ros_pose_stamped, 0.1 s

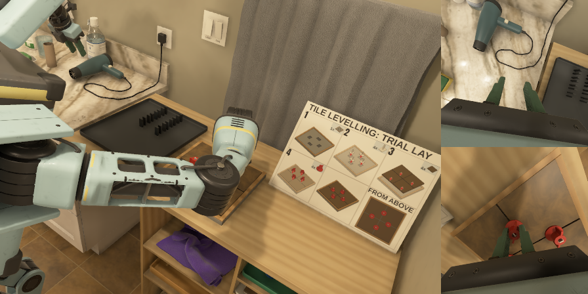R 595 -290 51, 0 -1 -100, -97 25 0, 20. L 539 446 217, 41 11 -90, 26 -97 0, 40. Base. Camera -92 -742 752, 66 48 -59, 66 -74 13
right_pose: {position: {x: 0.5949, y: -0.2899, z: 0.0513}, orientation: {x: 0.612, y: -0.791, z: 0.001, w: 0.003}}
right_gripper: {position: 0.0203}
left_pose: {position: {x: 0.5394, y: 0.4462, z: 0.2170}, orientation: {x: -0.967, y: -0.127, z: -0.217, w: 0.029}}
left_gripper: {position: 0.0397}
base: {forward: 0.0000, left: 0.0000, turn_left: 0.000}

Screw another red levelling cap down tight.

right_pose: {position: {x: 0.5956, y: -0.2905, z: 0.0514}, orientation: {x: 0.419, y: -0.908, z: 0.001, w: 0.003}}
right_gripper: {position: 0.0003}
left_pose: {position: {x: 0.5395, y: 0.4459, z: 0.2171}, orientation: {x: -0.967, y: -0.127, z: -0.217, w: 0.029}}
base: {forward: 0.0000, left: -0.0001, turn_left: 0.000}
